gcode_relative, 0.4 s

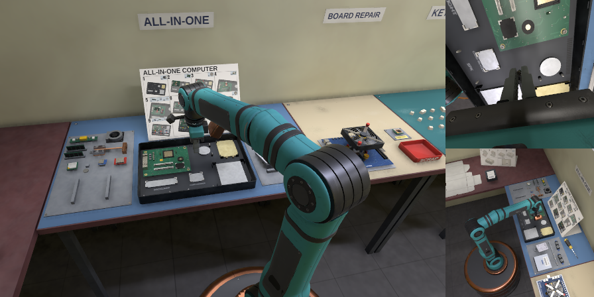R 524 232 84, 0 -1 -100, 99 14 0, 8. Camera -293 213 786, 75 -8 -65, -7 -100 3

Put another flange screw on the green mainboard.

G91 G1 X-26.6 Y91.5 Z-0.8 A0.0 B0.0 C0.0 S5.2
